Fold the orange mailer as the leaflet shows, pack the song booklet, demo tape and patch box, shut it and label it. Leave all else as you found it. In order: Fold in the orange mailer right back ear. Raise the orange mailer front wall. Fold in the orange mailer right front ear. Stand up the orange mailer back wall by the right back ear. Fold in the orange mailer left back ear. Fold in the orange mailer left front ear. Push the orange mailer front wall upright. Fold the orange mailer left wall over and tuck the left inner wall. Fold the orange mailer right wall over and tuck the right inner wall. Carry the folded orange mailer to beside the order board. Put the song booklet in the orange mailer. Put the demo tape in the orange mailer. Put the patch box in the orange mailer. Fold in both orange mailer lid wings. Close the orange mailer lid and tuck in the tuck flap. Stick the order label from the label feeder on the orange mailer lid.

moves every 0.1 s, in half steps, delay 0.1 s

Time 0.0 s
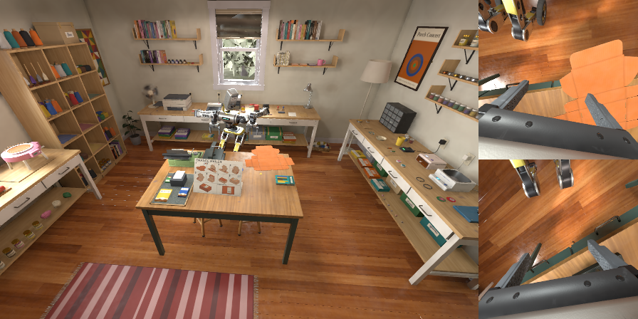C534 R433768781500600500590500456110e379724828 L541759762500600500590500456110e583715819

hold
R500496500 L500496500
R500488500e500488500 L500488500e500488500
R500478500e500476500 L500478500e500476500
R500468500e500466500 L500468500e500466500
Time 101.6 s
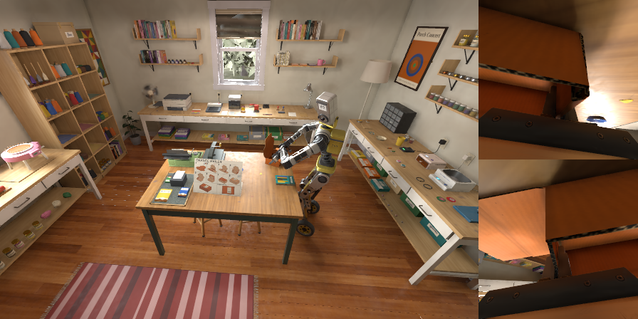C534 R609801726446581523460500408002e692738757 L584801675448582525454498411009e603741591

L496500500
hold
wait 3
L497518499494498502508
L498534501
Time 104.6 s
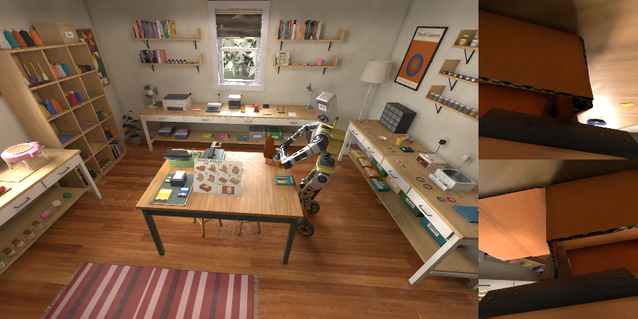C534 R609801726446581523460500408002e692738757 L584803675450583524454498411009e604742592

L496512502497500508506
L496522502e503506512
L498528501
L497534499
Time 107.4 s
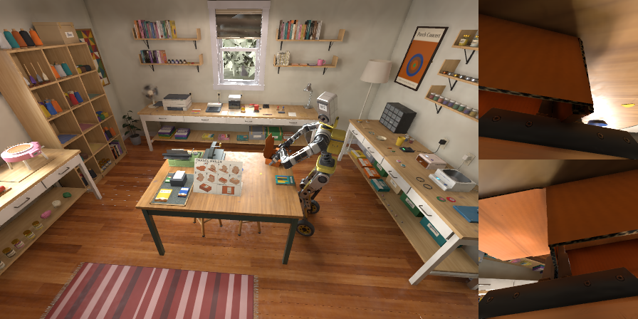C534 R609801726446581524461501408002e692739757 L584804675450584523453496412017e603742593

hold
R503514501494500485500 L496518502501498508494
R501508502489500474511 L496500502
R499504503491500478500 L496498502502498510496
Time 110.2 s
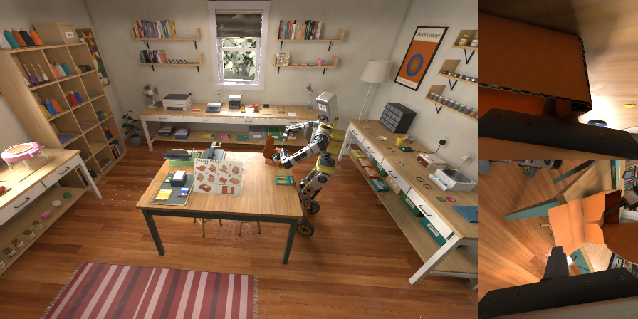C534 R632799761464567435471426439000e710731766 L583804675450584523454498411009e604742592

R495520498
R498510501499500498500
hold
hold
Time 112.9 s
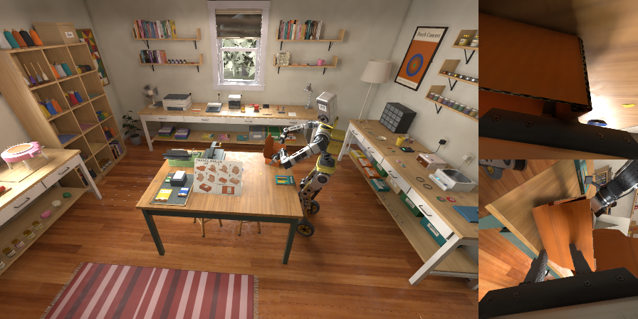C534 R616786731457555429475417450043e708733764 L583804675450583523454497411009e603742592

R474512455521516504500
R484514474521516504500
R490510487523514503500
R492508492525512502500
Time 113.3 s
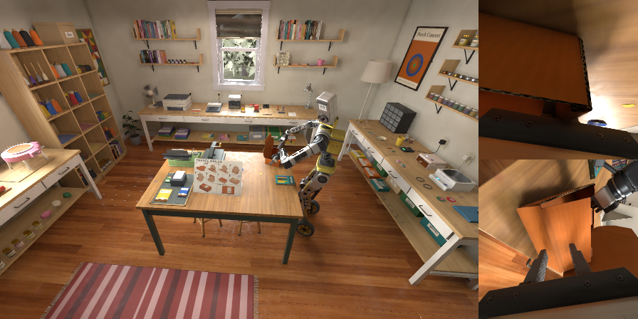C534 R612788723447564444471425441042e708730766 L583804675450583523454497411009e603742592

R492508497526512500500
R491508499526512500503
R492510501527510502500
R492510501527510502500
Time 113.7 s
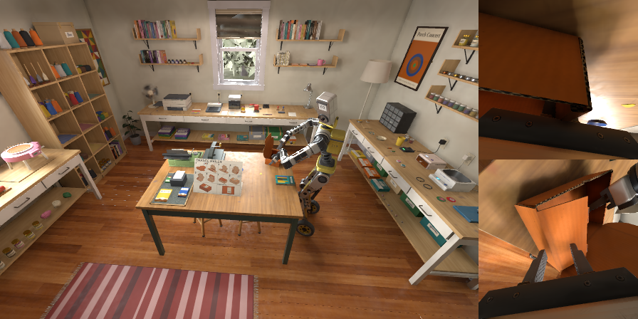C534 R610789722442572462466436431046e706726767 L583804675450583523454498411009e603742592

R493512503527512502500
R491512504527512502500
R491514504529510501500
R491516504528508499503
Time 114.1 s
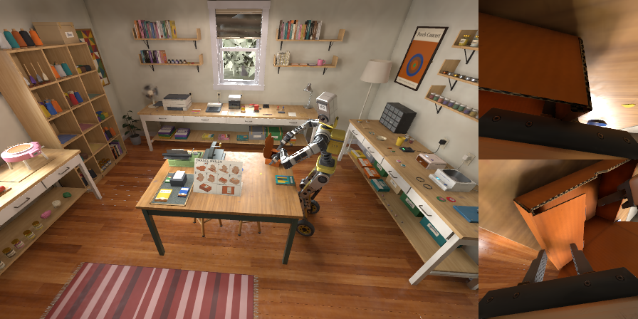C534 R609790721438576481462450422046e704728766 L583804675450583523454498411009e603742592

R493522503528506494500e470516487
R493526503529504492500
R493524505528502490500
R495524504526502489500
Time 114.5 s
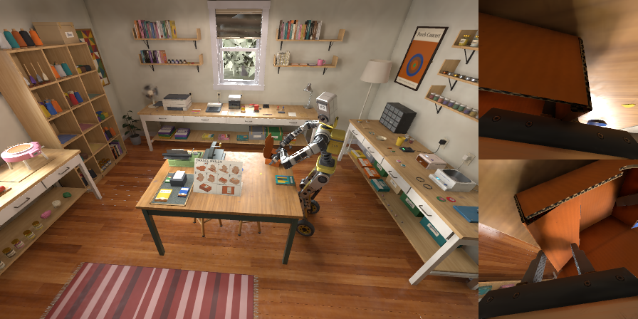C534 R608794721440580499458468415049e698732763 L583804675450583523454498411009e603742592

R498524505528502490500
R499526507528502490495
R499528509528500490500
R499526509527500491500
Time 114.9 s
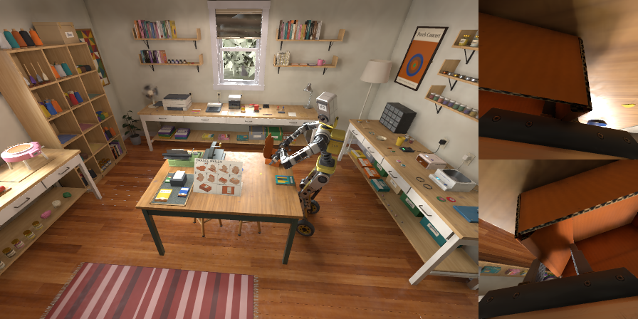C534 R607798721445582516456488411044e691735759 L583804675450583523454498411009e603742592

R501516506517502495500
R502508504
hold
hold
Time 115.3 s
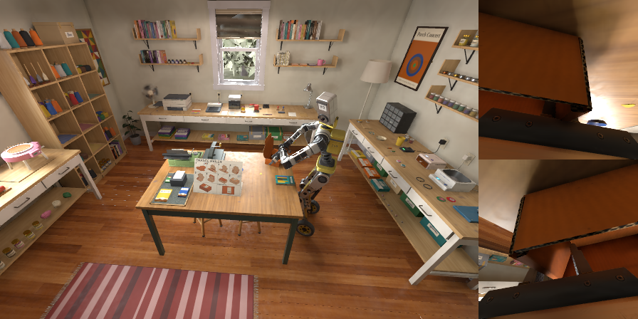C534 R607800722447581525455498411044e688737756 L583804675450583523454498411009e603742592

hold
R501506508501500497500
R502508514505500496478
R503506518508502494500
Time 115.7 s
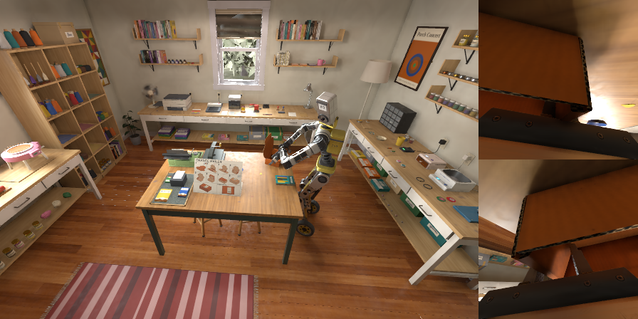C534 R608801723448582525455499411044e688737756 L583804675450583523454498411009e603742592

R503502516511502495500e489492500
R503502518509502496490
R503502516507502497490
R501504513507502495491
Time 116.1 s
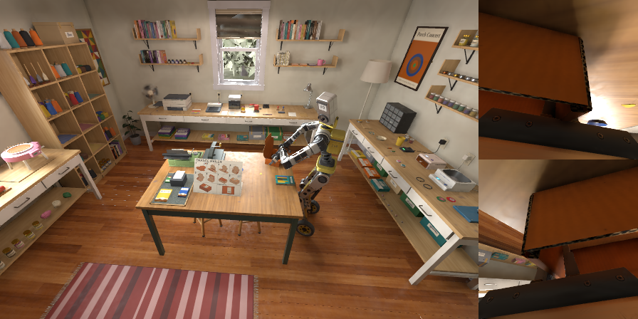C534 R609801724449582527456502410017e687736757 L583804675450583524454498411009e603742592

R500506511507502495491
R498506505506502498494
R497506503504502498495
R497506503506502498495
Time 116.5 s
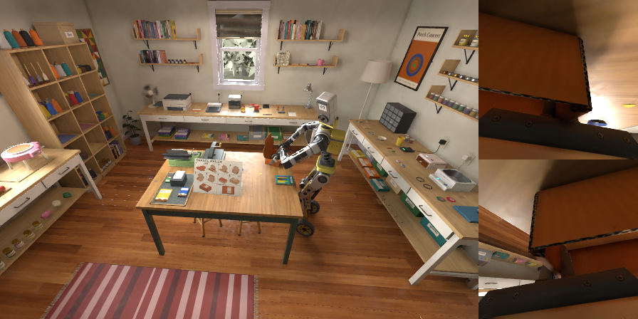C534 R609801725449582527456503410009e688736757 L583804675450583523454498411009e603742592

R497504503506502498497
R497502503
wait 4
R497518503
R497536503
R498548505507502495506
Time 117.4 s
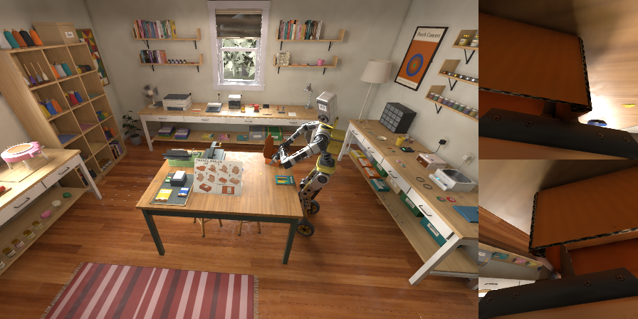C534 R609801725449582527456502410009e688736757 L583804675450583523454498411009e603742592

R500554504506502493506
R502548504
R496502502500500500500 L496504502500500500500
hold
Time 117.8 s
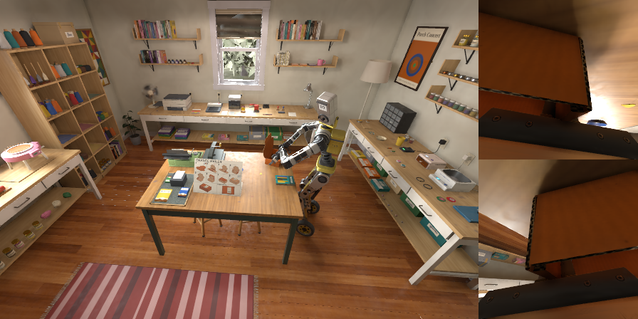C534 R609803725449582527456502410010e688737756 L583804675450583523454498411009e603742592

hold
R498502501503500501500
hold
R498506501502500499510
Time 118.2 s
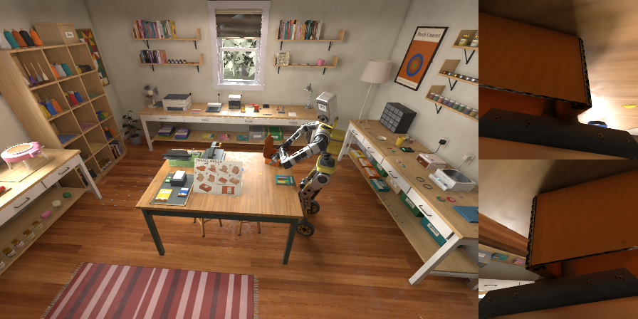C534 R608803726449582527455502411009e688737756 L583804675451584523455499411009e603742592

R500516500502500499507
R500526500
R500534500
R501538502
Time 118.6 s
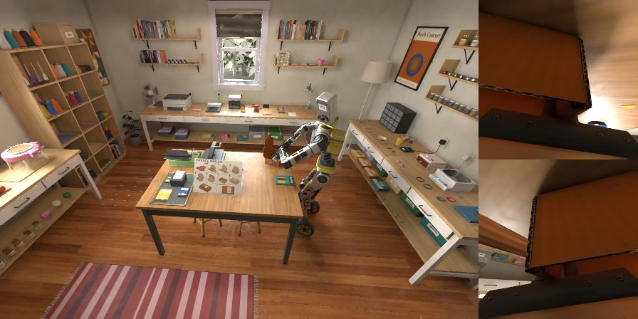C534 R608803726449582527456502410016e688737756 L583804675451584523455498411009e603742592

R501538502
hold
hold
hold
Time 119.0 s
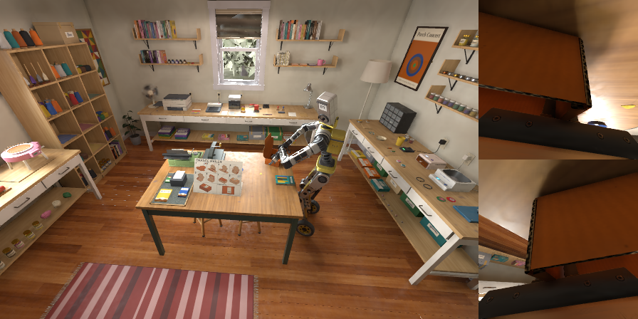C534 R608804725451583526456501410016e688737756 L583804675451584523455498411009e603742593

hold
R499518503505502507484 L498504501500502504495
R498506501
R498504501
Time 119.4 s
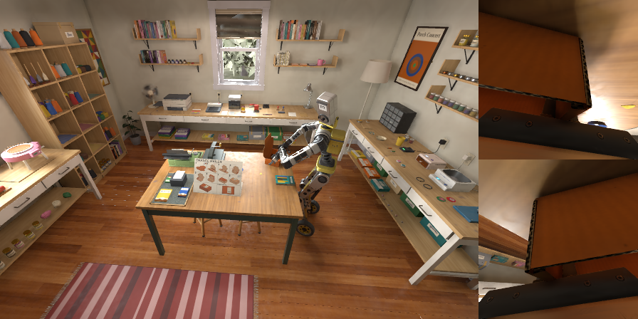C534 R608804725451583525456501410009e688737756 L583804675451584523455498411009e603742592

R498500501 L497500499
R498482501 L499482498
R498458501e498480510 L500458500
R498434501 L502436499
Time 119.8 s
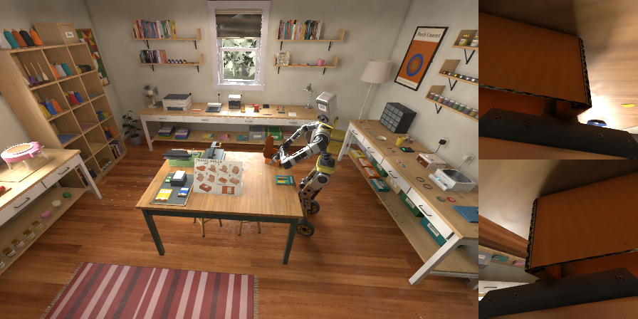C534 R608802725449582526455501411009e688736757 L583801675449583524455498411009e603741591

R500422500 L502424499
R499420498503498501500 L507422497497498497500
R501420497503494501500 L515422494497494497500e483468505
R501426493504488500500 L527428486497488499500e485474506
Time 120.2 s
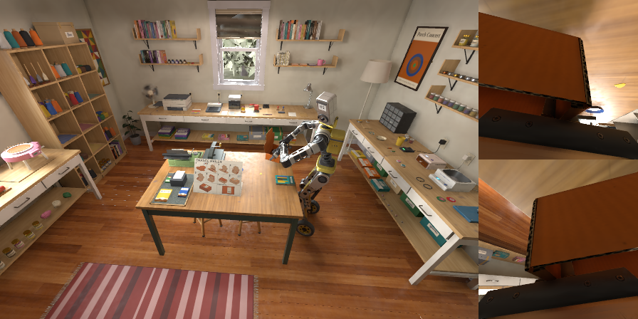C534 R609787725449582526456501410009e688731760 L584787675449583524455498411009e600737590

R503432488504484500500 L536436478497484499500e491484508
R506446484503480501500 L545448474497482499500e495494513
R506460484503480501500 L546462476497480499500
R502476490503486501500 L534478483497486499500
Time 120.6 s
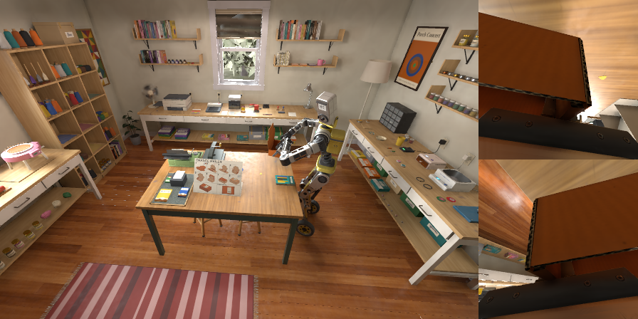C534 R610773723446582520466501406009e690724763 L591773670447583518465498406009e598733591

R499490494503494501500 L518490492497494497500
R498496496503498501500 L507498497497498497500
L504500500
R499498498 L504500500499500498500
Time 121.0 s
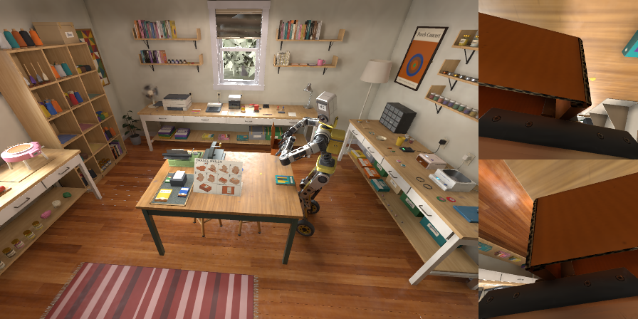C534 R610770722445582516473501404009e691722765 L595770668446583514472498404009e598733593

hold
hold
hold
B500500501
B499500504
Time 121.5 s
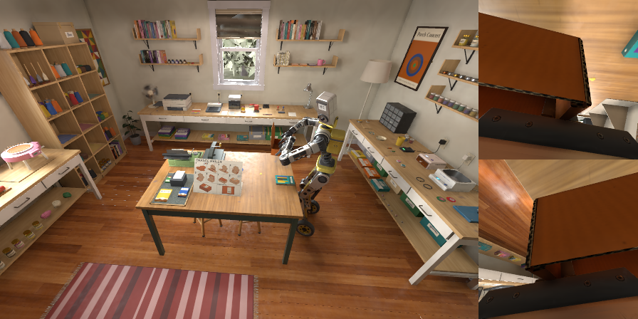C534 R611770721445582516473501404009e691722765 L595769667446583514472499404009e598734593

B498500509
B497500514
B496500519
B495500524
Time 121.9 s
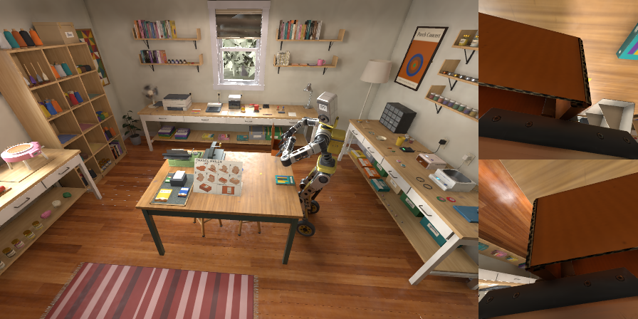C534 R609770718445582515476501403009e688722764 L595769664445583513475499403009e600734590

B495500529
R497500497 B494500533
R497500497503500501500 B493499537
L503502501 B491499542
